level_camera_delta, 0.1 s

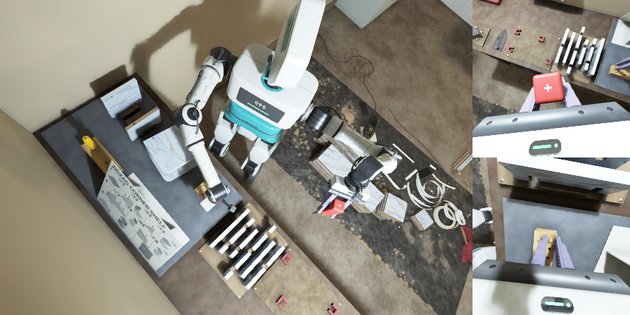R 108 1253 212, 0 100 0, -72 0 -69, 19. L 517 945 141, -14 90 -41, -95 0 33, 42. Base. Camera 1317, 17 93 33, 98 -18 0

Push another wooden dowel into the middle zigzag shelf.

R500500500499500500481 L500499500500500500490 B500500500
